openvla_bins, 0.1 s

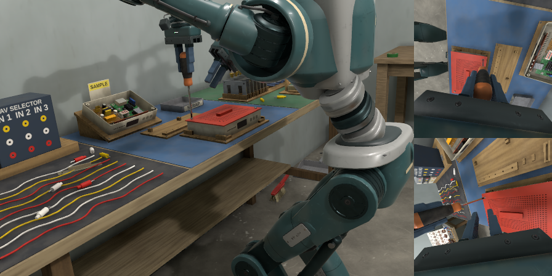R 14 -178 1261, -47 87 -16, 51 42 75, 21. L -63 -209 1197, 9 95 29, -73 -14 67, 29. Base. Camera 376, -8 -95 -31

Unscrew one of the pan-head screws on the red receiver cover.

128 128 128 128 128 128 49 127 124 127 129 144 134 0 128 128 128
